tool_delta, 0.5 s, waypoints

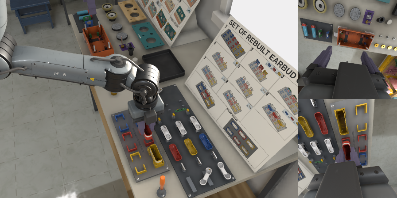R -10 725 515, 0 100 0, -93 0 -37, 21. L -242 606 1038, 0 100 0, 36 0 -93, 94. Base. Camera 1552, 0 75 66, 100 0 0

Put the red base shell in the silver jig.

R499500518500500500494 L500500500
